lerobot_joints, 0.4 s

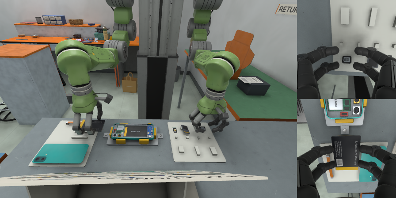R joints 10 -17 72 54 127 138 117, 488 -270 59, 0 0 -100, 100 1 0, 48, tips 18 -32 133, 18 32 132, -18 32 132, -18 -31 132. L joints -6 -30 79 55 135 123 -126, 472 168 33, 8 4 -100, 2 -100 -4, 29, tips 18 23 131, 18 -22 131, -18 -23 131, -18 22 130. Torso joints 741. Base. Camera 861 -71 440, -82 2 -57, 0 100 3
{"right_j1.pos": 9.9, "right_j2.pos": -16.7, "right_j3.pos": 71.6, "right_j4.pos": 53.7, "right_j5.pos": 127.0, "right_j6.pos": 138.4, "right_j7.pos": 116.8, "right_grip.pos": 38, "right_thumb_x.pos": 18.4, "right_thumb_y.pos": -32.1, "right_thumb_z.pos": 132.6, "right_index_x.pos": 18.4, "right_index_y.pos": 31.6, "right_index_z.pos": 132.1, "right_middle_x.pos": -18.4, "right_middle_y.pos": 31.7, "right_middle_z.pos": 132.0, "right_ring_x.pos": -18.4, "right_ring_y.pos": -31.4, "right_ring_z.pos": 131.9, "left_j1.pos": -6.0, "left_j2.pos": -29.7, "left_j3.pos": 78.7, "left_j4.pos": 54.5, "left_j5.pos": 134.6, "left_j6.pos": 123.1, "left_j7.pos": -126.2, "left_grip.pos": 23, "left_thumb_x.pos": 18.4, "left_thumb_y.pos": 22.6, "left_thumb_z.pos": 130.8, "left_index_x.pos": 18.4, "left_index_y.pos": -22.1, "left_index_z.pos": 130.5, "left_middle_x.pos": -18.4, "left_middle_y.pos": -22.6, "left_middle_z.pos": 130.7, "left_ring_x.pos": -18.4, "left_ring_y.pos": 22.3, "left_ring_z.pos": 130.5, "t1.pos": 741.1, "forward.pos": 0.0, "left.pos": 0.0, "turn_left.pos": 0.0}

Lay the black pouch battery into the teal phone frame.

{"right_j1.pos": -2.1, "right_j2.pos": -17.4, "right_j3.pos": 69.4, "right_j4.pos": 57.7, "right_j5.pos": 125.0, "right_j6.pos": 141.3, "right_j7.pos": 126.8, "right_grip.pos": 26, "right_thumb_x.pos": 18.4, "right_thumb_y.pos": -23.1, "right_thumb_z.pos": 129.6, "right_index_x.pos": 18.4, "right_index_y.pos": 17.6, "right_index_z.pos": 127.1, "right_middle_x.pos": -18.4, "right_middle_y.pos": 17.7, "right_middle_z.pos": 127.0, "right_ring_x.pos": -18.4, "right_ring_y.pos": -18.4, "right_ring_z.pos": 126.9, "left_j1.pos": -5.9, "left_j2.pos": -29.7, "left_j3.pos": 78.7, "left_j4.pos": 54.6, "left_j5.pos": 134.6, "left_j6.pos": 123.1, "left_j7.pos": -126.2, "left_grip.pos": 23, "left_thumb_x.pos": 18.4, "left_thumb_y.pos": 22.2, "left_thumb_z.pos": 130.1, "left_index_x.pos": 18.4, "left_index_y.pos": -22.6, "left_index_z.pos": 130.6, "left_middle_x.pos": -18.4, "left_middle_y.pos": -23.0, "left_middle_z.pos": 130.6, "left_ring_x.pos": -18.4, "left_ring_y.pos": 22.4, "left_ring_z.pos": 130.5, "t1.pos": 741.1, "forward.pos": 0.0, "left.pos": 0.0, "turn_left.pos": 0.0}
